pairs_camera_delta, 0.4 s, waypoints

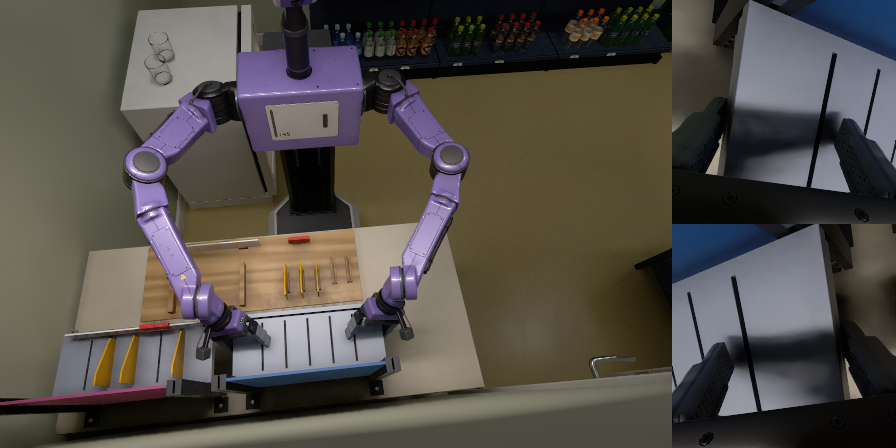R -225 311 980, 40 66 64, -91 25 32, 94. L 81 287 996, -36 72 60, -90 -10 -42, 94. Base. Camera 1205, 1 -43 -90

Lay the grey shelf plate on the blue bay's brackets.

R: position x=+5 y=+6 z=+17 rotation rx=-1.3 ry=+0.6 rz=-0.5 | L: position x=-5 y=+8 z=+16 rotation rx=-1.5 ry=-0.2 rz=+0.7 | base forward=+0 left=+0 turn_left=+0.0
